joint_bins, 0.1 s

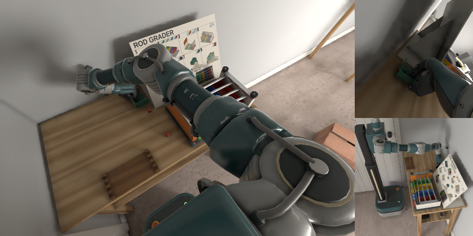R joints 80 2 -116 45 -109 95 -43, 643 -103 34, 0 -11 -99, 3 -99 11, 15, tips 15 32 124, 24 62 126, 6 61 125, -10 40 66, -22 39 60. Torso joints 704. Base. Head -32 59. Camera 113 -38 630, 44 -28 -86, -53 -85 0

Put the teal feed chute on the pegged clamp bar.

128 128 128 128 128 128 128 40 128 128 128 128 128 128 128 128 128 128 128 128 128 128 128 128 128 128 128 128 128
